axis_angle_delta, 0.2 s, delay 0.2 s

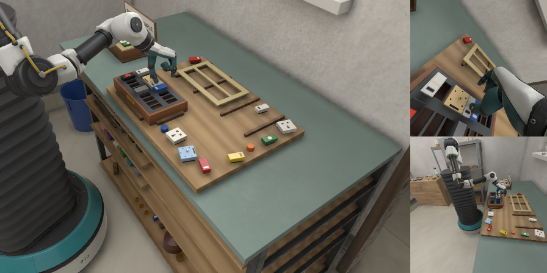R 406 -425 92, -7 -16 -98, 95 -32 -1, 32, tips 14 14 124, 15 80 125, 7 43 74, -10 41 66, -21 39 59. Base. Camera -371 -1087 743, 63 39 -67, 56 -83 4

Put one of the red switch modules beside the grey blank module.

position: -2.7 -4.3 2.1; rotation: 0.28 0.17 -0.95 16.2; gripper: 3.5; thumb: 0.2 -0.2 0.0; index: 0.0 0.1 0.0; middle: 0.0 0.0 0.0; ring: 0.0 0.0 0.0; little: 0.0 0.0 0.0
base: 0.0 0.0 0.0
